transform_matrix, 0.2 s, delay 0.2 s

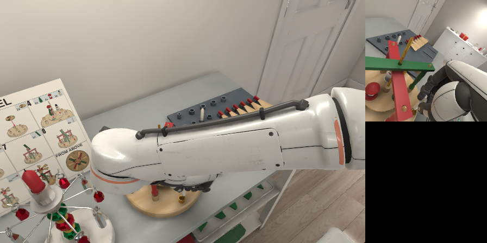R 463 232 115, 5 -5 -100, 7 -100 5, 0, tips 21 55 176, 34 77 178, 8 72 177, -14 60 81, -31 59 73. Base. Camera 188 417 644, 61 -40 -68, -55 -84 1
matrix: 0.996 0.073 0.052 0.463 0.075 -0.996 -0.046 0.232 0.048 0.049 -0.998 0.115; gripper: 0.000; thumb: 0.021 0.055 0.176; index: 0.034 0.077 0.178; middle: 0.008 0.072 0.177; ring: -0.014 0.060 0.081; little: -0.031 0.059 0.073
base: 0.000 0.000 0.000

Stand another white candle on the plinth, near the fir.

matrix: 0.996 0.074 0.043 0.460 0.076 -0.996 -0.047 0.240 0.039 0.051 -0.998 0.111; thumb: 0.022 0.059 0.175; index: 0.033 0.074 0.177; middle: 0.008 0.071 0.177; ring: -0.014 0.060 0.083; little: -0.031 0.058 0.075
